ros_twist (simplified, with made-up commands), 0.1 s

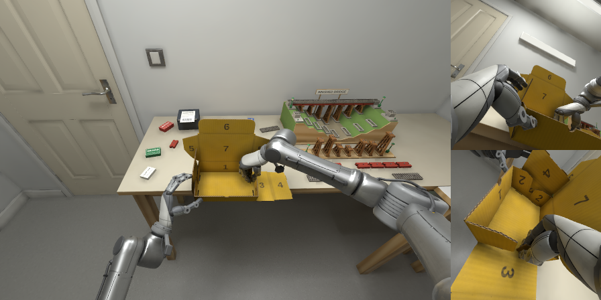R 648 -116 869, 5 -8 -100, 23 97 -7, 0, tips 17 40 134, 23 53 134, 6 55 135, -11 56 131. L 547 99 937, 61 -79 -3, -57 -41 -71, 78, tips 11 -5 134, 24 -98 135, 6 -100 135, -11 -96 131. Base. Camera 136 -2 1480, 75 -2 -66, -2 -100 0

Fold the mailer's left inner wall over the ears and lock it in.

right_twist: {linear: {x: 0.000, y: 0.000, z: 0.000}, angular: {x: 0.00, y: 0.00, z: 0.00}}
right_gripper: {position: 0.000}
right_thumb: {thumb_x: 0.000, thumb_y: 0.000, thumb_z: 0.000}
right_index: {index_x: 0.000, index_y: 0.000, index_z: 0.000}
right_middle: {middle_x: 0.000, middle_y: 0.000, middle_z: 0.000}
right_ring: {ring_x: 0.000, ring_y: 0.000, ring_z: 0.000}
left_twist: {linear: {x: 0.000, y: 0.000, z: 0.000}, angular: {x: 0.03, y: -0.14, z: 0.00}}
left_gripper: {position: 0.078}
left_thumb: {thumb_x: 0.000, thumb_y: -0.021, thumb_z: 0.000}
left_index: {index_x: 0.010, index_y: 0.012, index_z: 0.000}
left_middle: {middle_x: 0.000, middle_y: 0.024, middle_z: 0.000}
left_ring: {ring_x: 0.000, ring_y: 0.000, ring_z: 0.000}
cmd_vel: {linear: {x: 0.000, y: 0.000}, angular: {z: 0.00}}
